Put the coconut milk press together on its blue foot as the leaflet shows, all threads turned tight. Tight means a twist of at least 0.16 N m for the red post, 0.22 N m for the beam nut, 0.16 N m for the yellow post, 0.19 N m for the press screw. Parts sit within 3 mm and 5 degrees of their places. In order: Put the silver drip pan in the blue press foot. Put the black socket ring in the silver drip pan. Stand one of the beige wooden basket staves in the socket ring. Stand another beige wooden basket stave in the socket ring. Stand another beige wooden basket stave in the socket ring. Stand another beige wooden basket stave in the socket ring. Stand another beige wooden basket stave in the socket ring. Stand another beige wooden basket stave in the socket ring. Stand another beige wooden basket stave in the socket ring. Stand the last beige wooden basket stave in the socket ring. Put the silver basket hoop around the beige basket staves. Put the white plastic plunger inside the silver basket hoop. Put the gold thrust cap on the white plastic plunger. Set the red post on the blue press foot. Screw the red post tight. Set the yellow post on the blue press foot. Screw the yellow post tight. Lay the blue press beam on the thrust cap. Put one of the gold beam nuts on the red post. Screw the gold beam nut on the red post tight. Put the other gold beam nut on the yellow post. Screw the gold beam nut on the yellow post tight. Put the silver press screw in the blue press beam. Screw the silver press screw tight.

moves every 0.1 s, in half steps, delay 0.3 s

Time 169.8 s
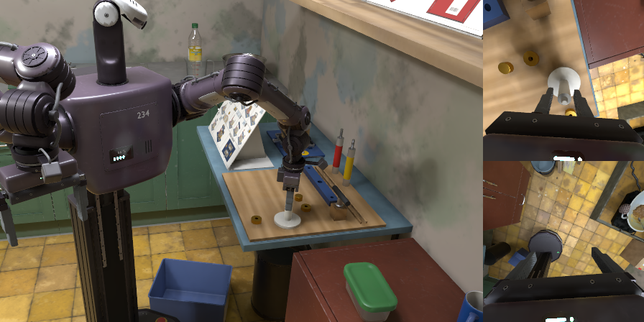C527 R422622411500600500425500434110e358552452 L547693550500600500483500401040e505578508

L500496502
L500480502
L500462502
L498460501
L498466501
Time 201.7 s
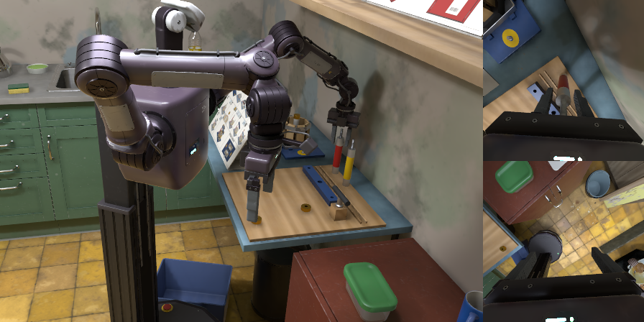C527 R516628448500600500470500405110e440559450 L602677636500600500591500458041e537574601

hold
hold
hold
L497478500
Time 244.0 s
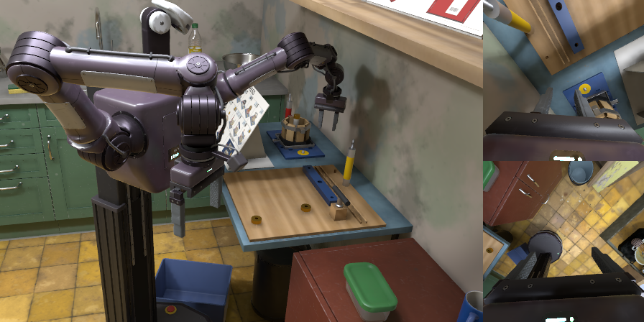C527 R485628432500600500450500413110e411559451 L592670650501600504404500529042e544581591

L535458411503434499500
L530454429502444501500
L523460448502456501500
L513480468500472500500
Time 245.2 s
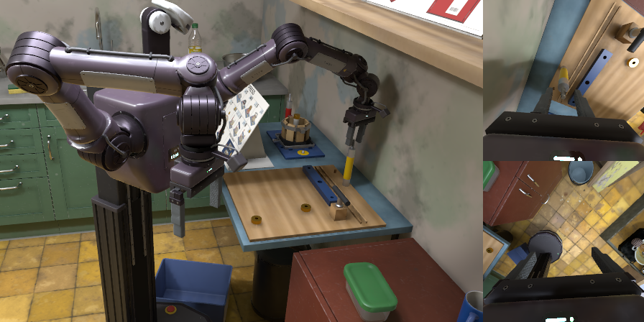C527 R485628432500600500450500413110e411559451 L607665613495600507419500442042e538573581

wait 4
L497500501
hold
hold
L497498501
hold
L497502501
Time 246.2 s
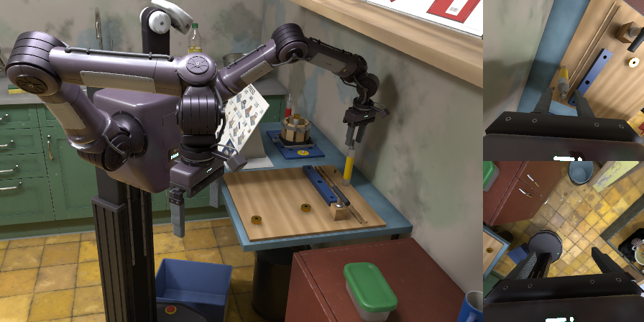C527 R485628432500600500450500413110e411559451 L607665613495600507418500442042e538573581

L497522501
L497546501
L497554501e517524499
L497548501
L497528501
hold
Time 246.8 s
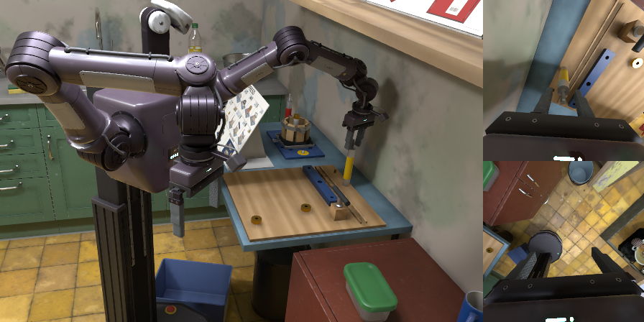C527 R485628432500600500450500413110e411559451 L607670613495600507418500442042e540575580

hold
hold
hold
L498498499500502500500
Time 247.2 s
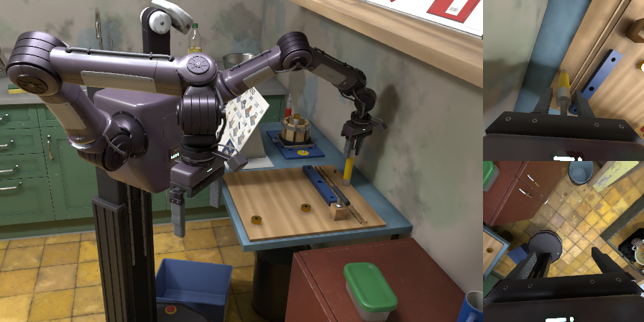C527 R485628432500600500450500413110e411559451 L607678613495600507418500442042e542578580

L497498501500502500472
L497498501
hold
hold
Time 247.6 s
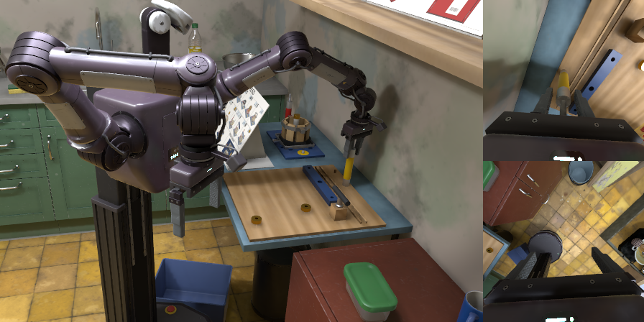C527 R485628432500600500450500413110e411559451 L607677613495600507418500443042e542578580

hold
hold
L497480501500498500500
L496450502
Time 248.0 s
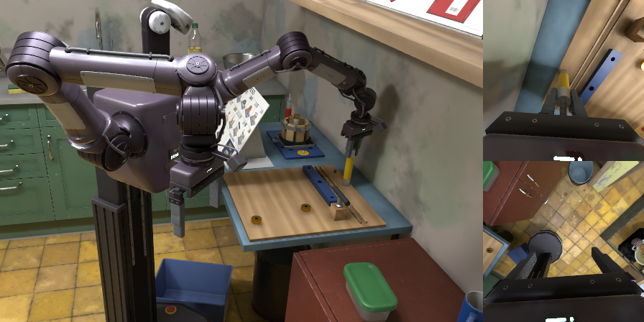C527 R485628432500600500450500413110e411559451 L607677613495600507418500443025e542578580

L488438511499484497500
L471448527501462498500
L458470544500444500500
L451496559500428500500
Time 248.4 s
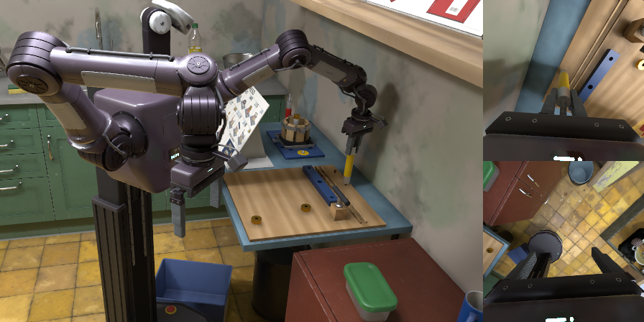C527 R486628432500600500450500413110e411559451 L608673613495600507418500442025e540576580

L446514575500418500500
L445518586500418500500
L445520595500418500500e490492572
L445524602500420500500
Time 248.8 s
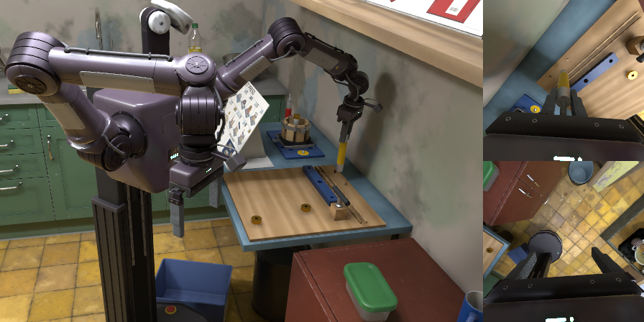C527 R485628432500600500450500413110e411559451 L599667623493600505449500414025e535569586

L446518608500420500500
L451506604500420500500
L458492596500420500500
L464476586502418501500
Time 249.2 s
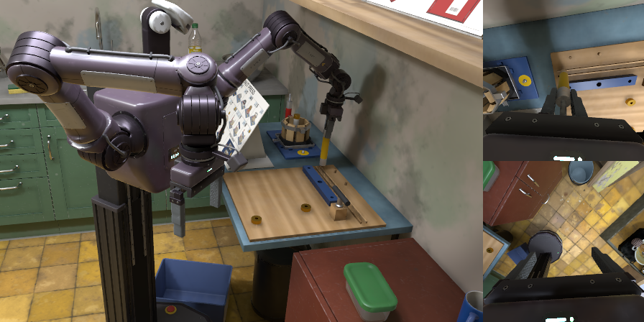C527 R485628433500600500450500413110e411559451 L588672644491600499510500401025e533567601

L471470572502424501500
L478470557501436498500
L486482541501454498500
L491498525500472500500
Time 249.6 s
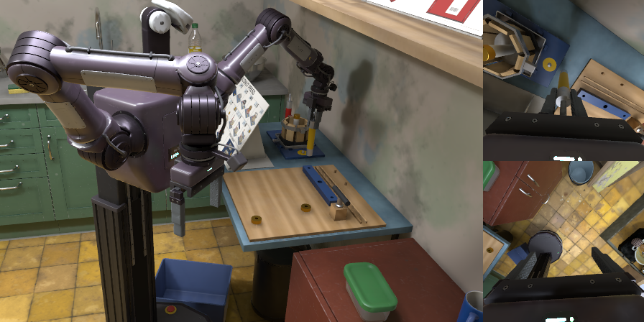C527 R485628433500600500450500413110e411559451 L579671666493600494567500426025e527567618

L494508513500486500500
L497506505500494500500
hold
hold
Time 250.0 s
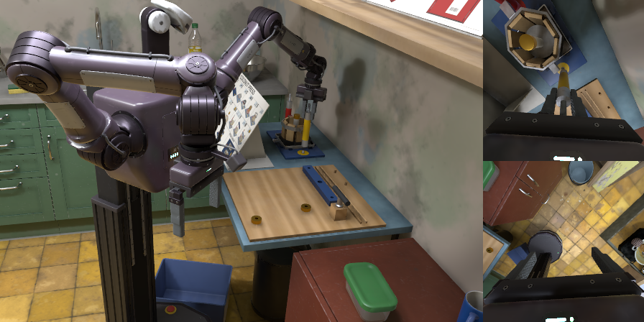C527 R485628433500600500450500413110e411559451 L576668676496600492590500456025e522568626

hold
hold
hold
hold
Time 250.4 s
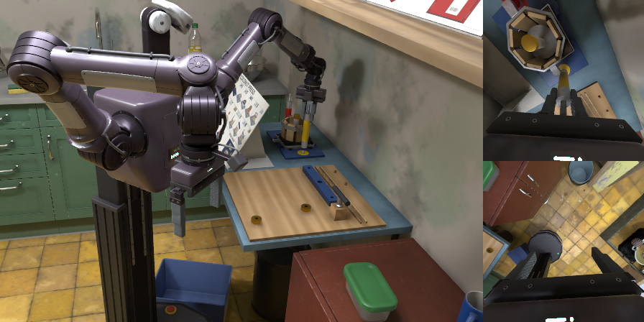C527 R485628433500600500450500413110e411559451 L576670676496600492591500459025e522569627

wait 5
L497496498
hold
hold
L497508498
L497520498
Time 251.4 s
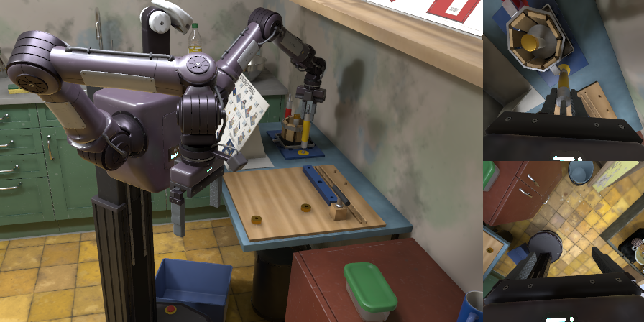C527 R485628433500600500450500413110e411559451 L575670676496600492591500458025e522568626

L496520500
L496514500
L497508498
L497506498
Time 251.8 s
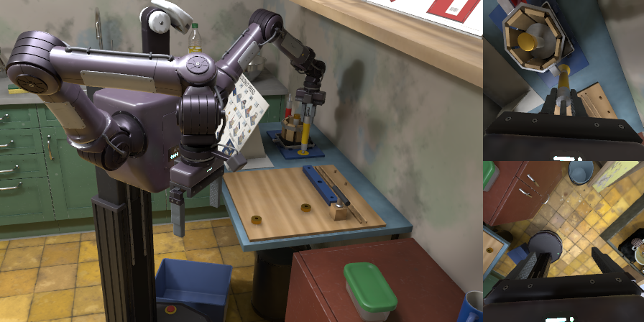C527 R485628433500600500450500413110e411559451 L575673676496600491591500458025e523569627

L497502498
hold
hold
L497502498500544500500
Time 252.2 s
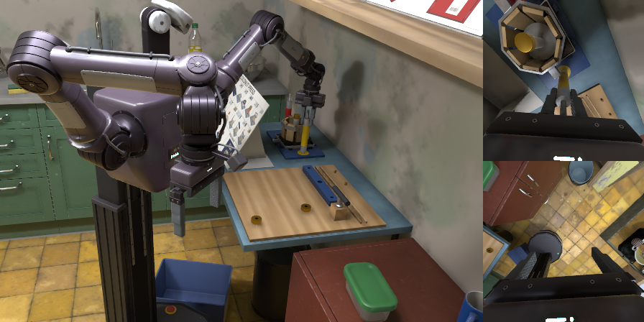C527 R485628433500600500450500413110e411559451 L575675676496600492591500458025e524571627

L497502498500590500500
L497502498501604498500
L497500498501606498500
L497500498500608500500e531514465
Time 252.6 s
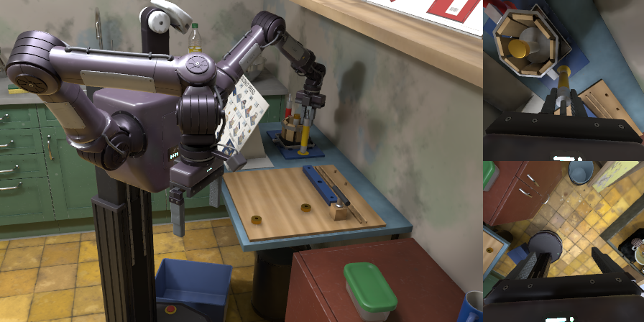C527 R485628433500600500450500413110e411559451 L575675676495600493579500439025e525571626

L497500498500608500500
L497500498501606498500
L497500498500606500500
L497500498500606500500
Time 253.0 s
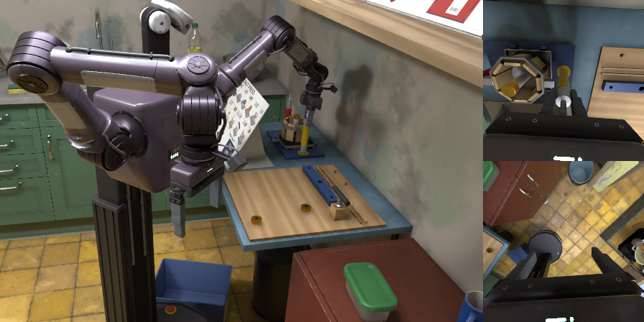C527 R485628433500600500450500413110e411559451 L575675676491600499510500400025e532574619

L497500498502606501500e530524464
L497500498502606501500
L497500498500606500500
L497500498500606500500
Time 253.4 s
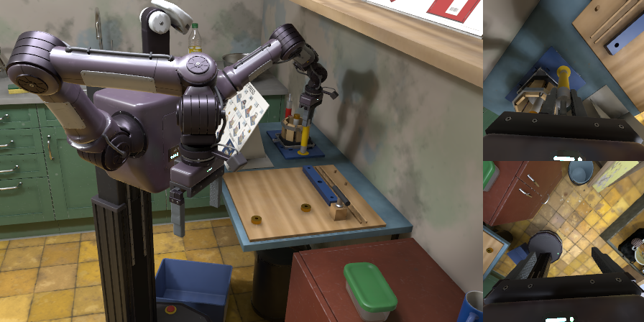C527 R485628433500600500450500413110e411559451 L575675676494600505434500425025e539578611

L497500498503606499500e520528480
L497500498503606499500
L498500496500606500500
L498500496500604500500e507516500
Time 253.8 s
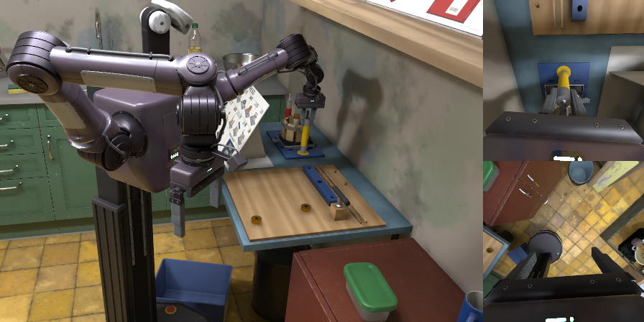C527 R485628433500600500450500413110e411559451 L575675676500600508400500496025e545584605

L498500496500598500500e500502507
L497500498500560500500
L497500498500520500500
hold
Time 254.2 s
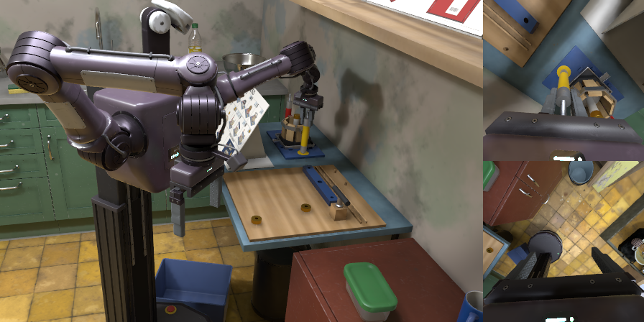C527 R485628433500600500450500413110e411559451 L575675676506600506428500569025e547589603

hold
L497502498501500498511
hold
hold
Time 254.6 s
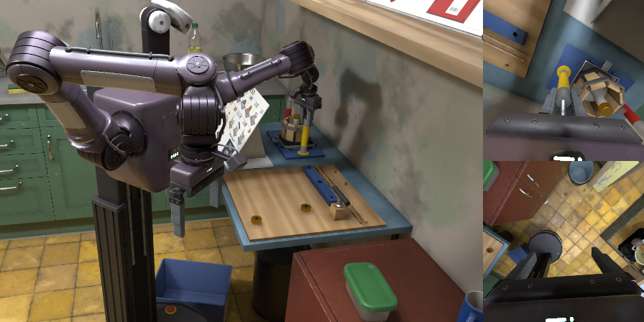C527 R485628433500600500450500413110e411559451 L575675676507600505441500581025e547589604

hold
hold
hold
L497496501500492500500
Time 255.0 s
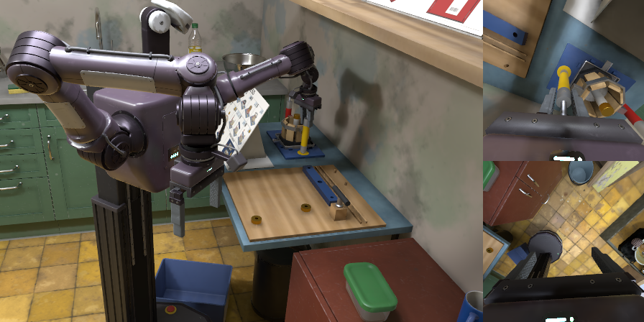C527 R485628433500600500450500413110e411559451 L575676676508600505442500581036e547589604

L497496501499452502500
L498496499496410502500e487476506
L497496498496394502500
L496498500494390501500
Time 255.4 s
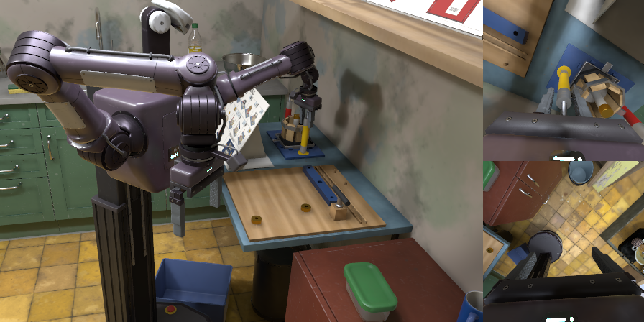C527 R485628433500600500450500413110e411559451 L575676676507600506435500576036e547589604

L496498500496390500500e477470526
L496498500496390500500
L498496499497390498500
L498496499497390498500
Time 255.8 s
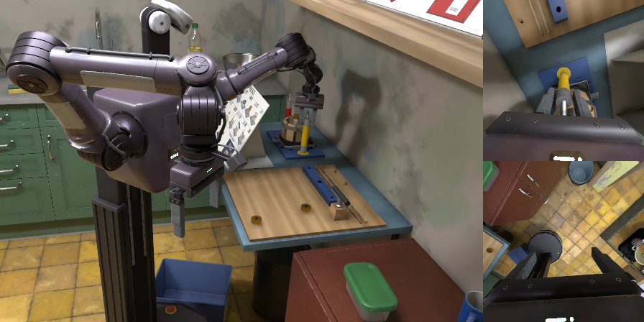C527 R485628432500600500450500413110e411559451 L575676676501600505400500505036e544584607

L497496498495390497500e468470527
L497498498498390496500
L497498498499390497500
L497498501501392498500
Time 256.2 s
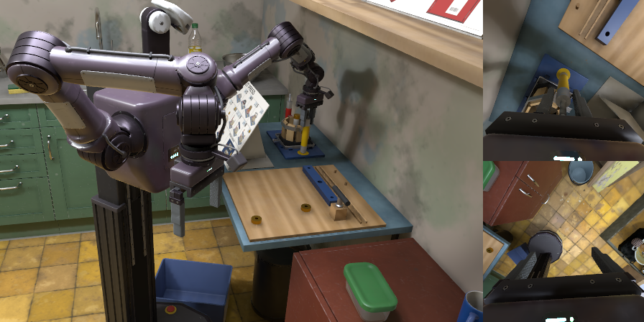C527 R485628433500600500450500413110e411559451 L575675676499600501430500428036e538577612

L498498499500390500500e470482521
L497498501500390500500
L497498501500392500500
L498498499501390498500
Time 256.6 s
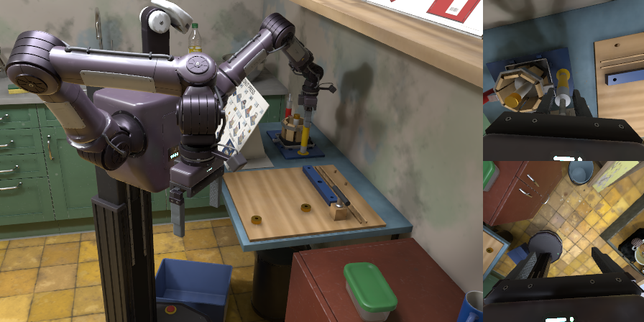C527 R485628433500600500450500413110e411559451 L575675676500600500508500400036e532572617

L497496498500390500500e485492512
L497496498500390500500e495498504
L497498501500390500500e500502500
L498498499500392500500e502502501
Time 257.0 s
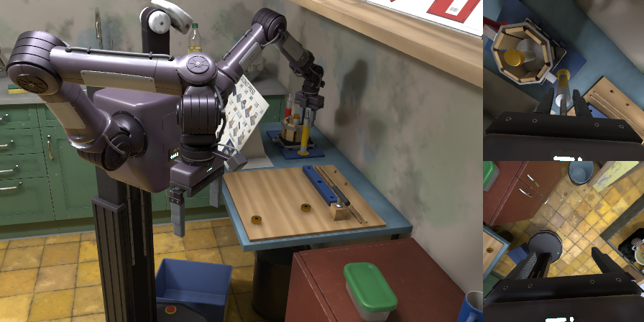C527 R485628433500600500450500413110e411559451 L575675676501600500580499440036e525568622

L497498501500390500500e503500499
L497498501500390500500e502502501
L496498500500390500500e500502500
L497496498500390500500e504502498
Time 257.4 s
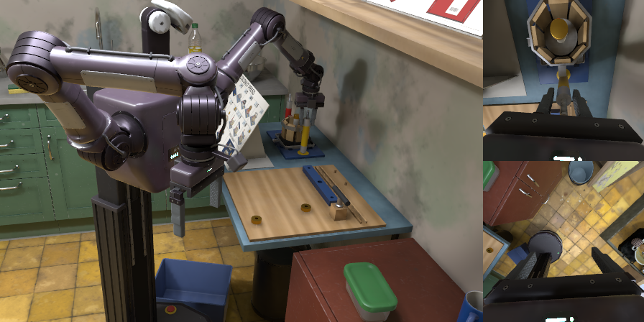C527 R485628433500600500450500413110e411559451 L575675676500600500598500520036e524568623

L498496499500390500500e503502499
L497498501500398500500e501502503
L497498501500436500500
hold
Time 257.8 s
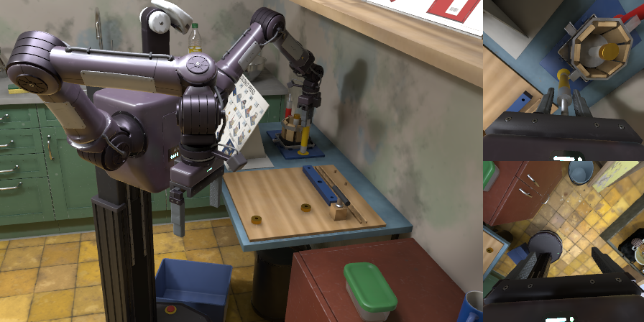C527 R485628433500600500450500413110e411559451 L575675676500600500549500587036e524568623

L497498498
hold
L498498499500500500478
hold
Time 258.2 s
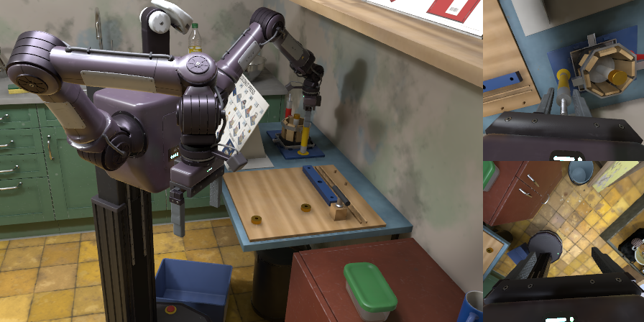C527 R485628433500600500450500413110e411559451 L575675676500600500512500599036e524568623

hold
hold
hold
hold
L497498498500508500500
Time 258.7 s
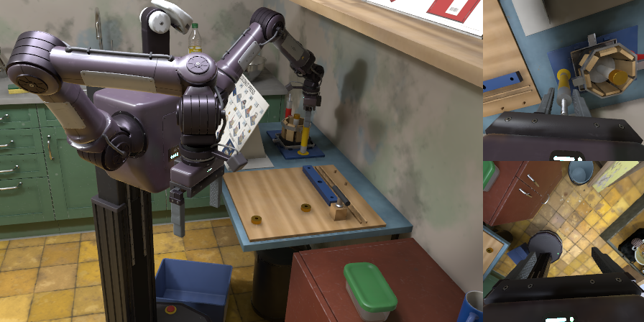C527 R485628433500600500450500413110e411559451 L575675676500600500512500599028e524568623

L497498498500548500500
L497498498500592500500
L497498498500610500500
L497498498500612500500
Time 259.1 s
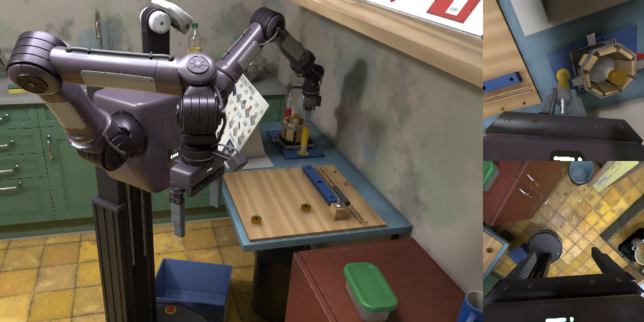C527 R485628433500600500450500413110e411559451 L575675676500600500515500599025e524568623

L497498498500612500500
L497498498500614500500
L497498498500614500500
L497498498501612498500
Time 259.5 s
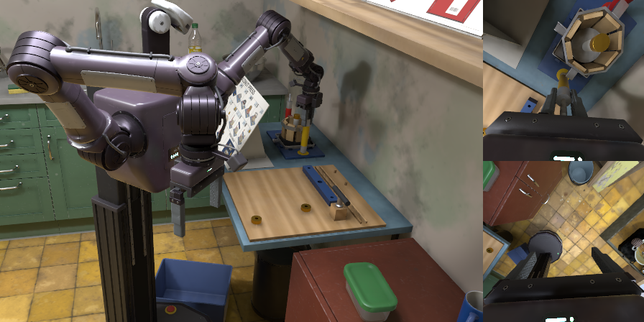C527 R485628433500600500450500413110e411559451 L575675676500600500580500560025e529570619

L497498498501612498500
L497498498501612498500
L497498498501614498500
L497498498501612498500
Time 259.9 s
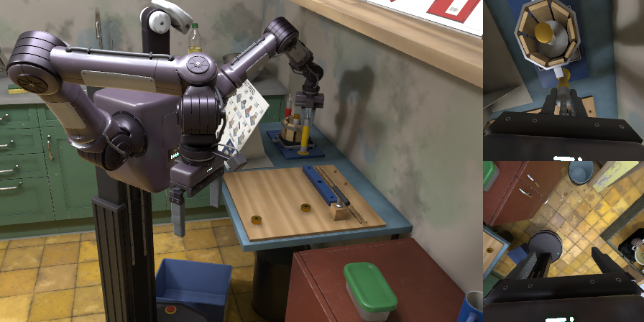C527 R485628433500600500450500413110e411559451 L575675676500600499597500477025e535575615

L497498498501612498500
L497498498501614498500
L498498496501614498500e514522492
L498498496501612498500e507510497
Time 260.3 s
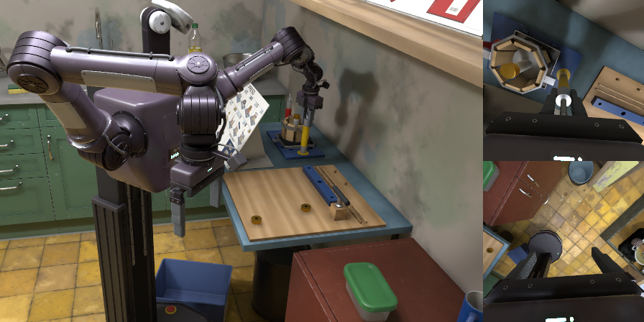C527 R485628433500600500450500413110e411559451 L575675676500600500545500411025e541582612

L498498496501612498500e503504499
L498498496501614498500e502502501
L498498496500612500500e501500503
L498498496500612500500e502502501
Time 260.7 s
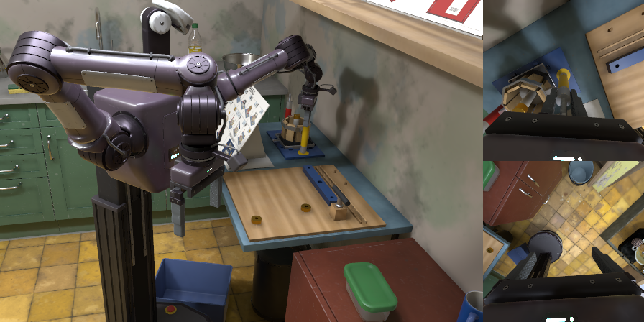C527 R485628433500600500450500413110e411559451 L575676676500600500461500408025e544586610

L498498496498612499500e500502500
L498498496500612500500e499500502
L498498496500614500500e499500502
L497498498500614500500e499498502
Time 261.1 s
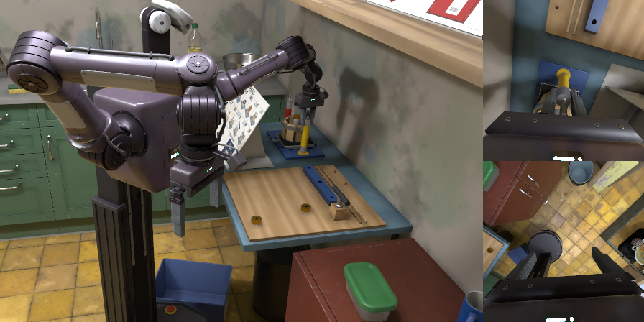C527 R485628433500600500450500413110e411559451 L575676676500600500404500471025e545587610

L497498498500612500500e502504501
L497498498500604500500
L495498497500564500500
L495498497500522500500
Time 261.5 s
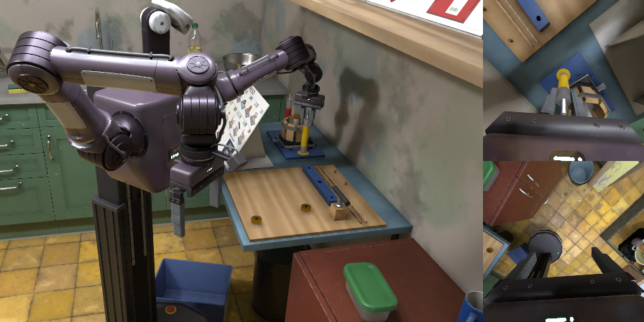C527 R485628433500600500450500413110e411559451 L575676676500600500416500555025e545587610

hold
hold
L497498498500498500511
hold
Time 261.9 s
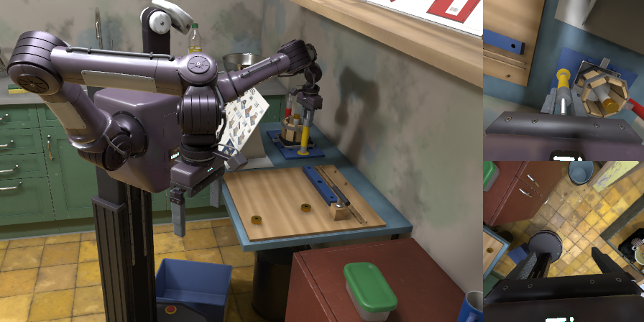C527 R486628433500600500450500413110e411559451 L575676676500600500454500589025e546589609

hold
hold
hold
hold
L497498501500492500500
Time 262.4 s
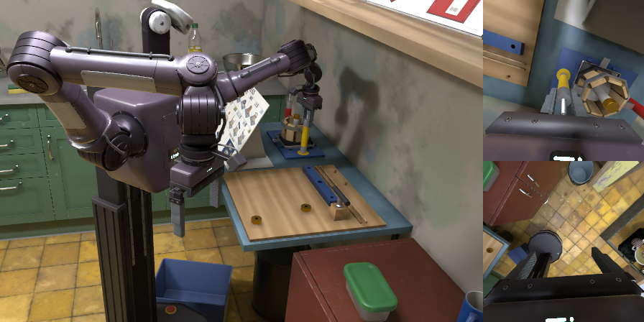C527 R485628433500600500450500413110e411559451 L575676676500600500454500589034e546589609

L497498501500452500500
L497498501500410500500e486474508
L497498498500394500500
L497498498500392500500
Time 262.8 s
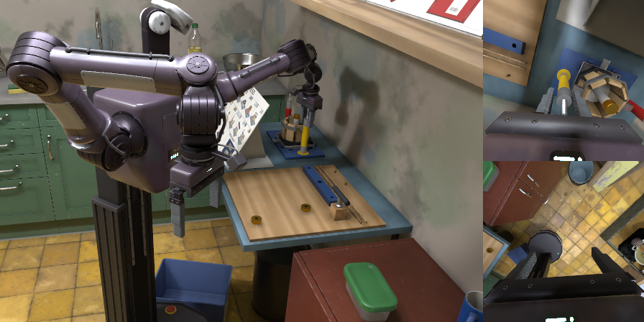C527 R485628433500600500450500413110e411559451 L575676676500600500447500585036e546589609

L498496499501392498500e477468509
L498498499501390498500
L496498500500390500500
L496498500500392500500
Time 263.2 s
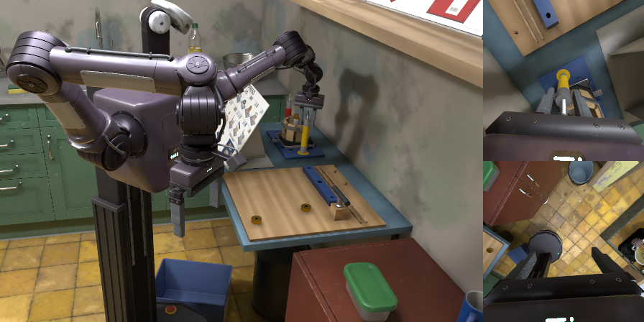C527 R485628433500600500450500413110e411559451 L575676676500600500402500520036e543583611

L498498499501392498500
L498496499501390498500e473474516
L498496499500392500500
L496498500500392500500
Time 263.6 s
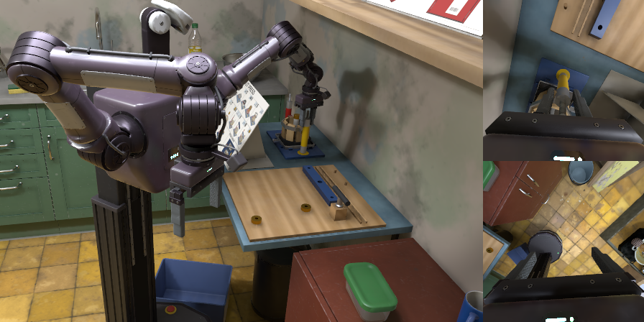C527 R485628433500600500450500413110e411559451 L575676676500600500420500440036e537577614

L496500500500392500500
L498498499501392498500
L498498499501392498500
L497496498500390500500e471488527
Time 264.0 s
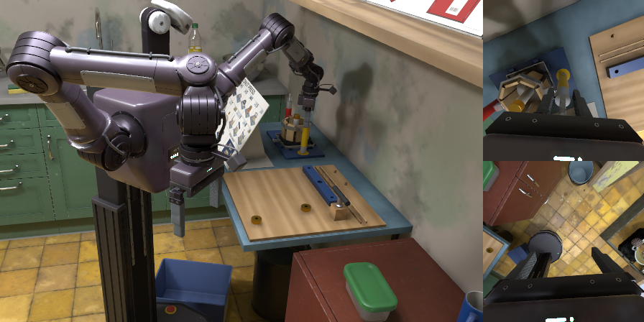C527 R485628433500600500450500413110e411559451 L575676676500600500491500400036e531572617

L496496500500390500500e481494519
L497498501500392500500e497500505
L497498501500392500500e503502499
L498498499500392500500e503500499
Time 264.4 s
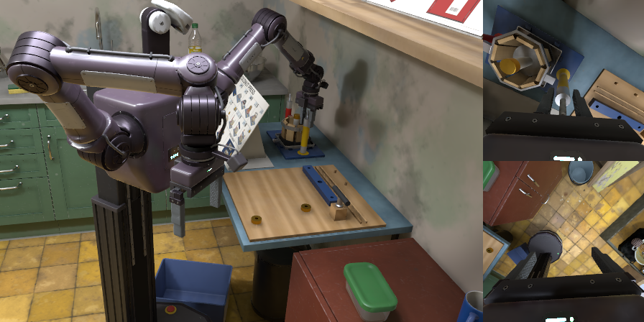C527 R485628433500600500450500413110e411559451 L575676676500600500569500428036e525568622

L498498499500392500500e503500499
L498498499500390500500e500502500
L497498501500390500500e500502500
L496496500500392500500e500500500
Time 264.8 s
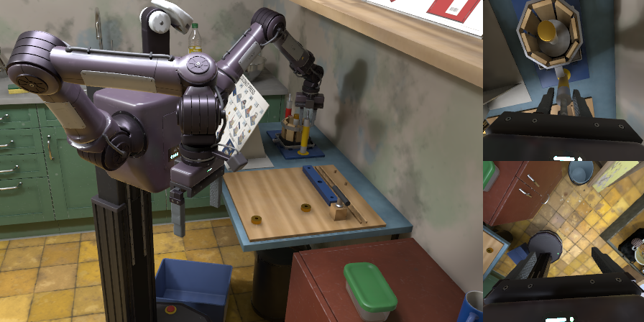C527 R485628433500600500450500413110e411559451 L575676676500600500600500503036e524568623

L496498500500392500500e501500498
L498498499500398500500e503502499
L498498499500436500500
hold
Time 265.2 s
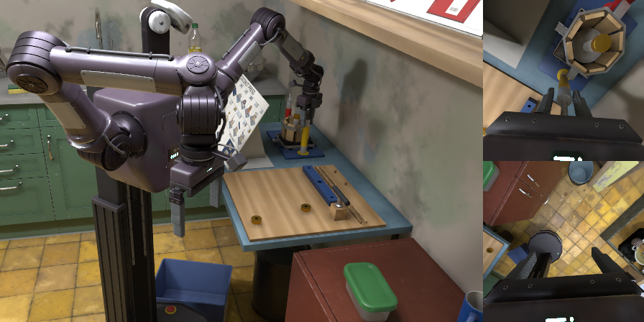C527 R485628433500600500450500413110e411559451 L575676676500600500565500576036e524568623

hold
hold
L497498501500500500478
hold
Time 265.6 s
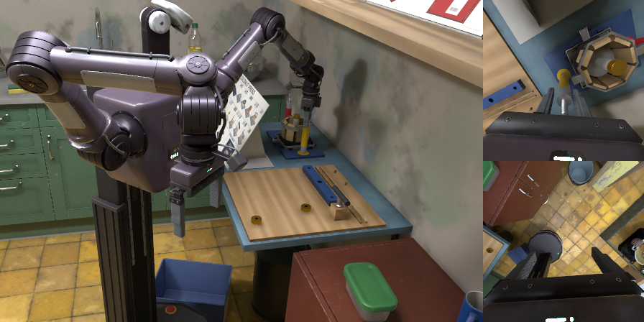C527 R485628433500600500450500413110e411559451 L575676676500600500531500595036e524568623

hold
L497498498
hold
hold
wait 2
